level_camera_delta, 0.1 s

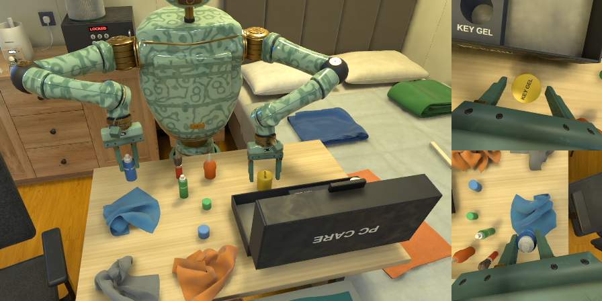R -287 647 802, 9 97 -24, -93 0 -37, 34. L 132 761 884, 3 97 -26, -99 -1 -13, 79. Base. Camera 811, 0 59 81, 100 0 0

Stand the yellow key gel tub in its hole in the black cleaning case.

R500500500500500500496 L500502500500500500500 B500500500
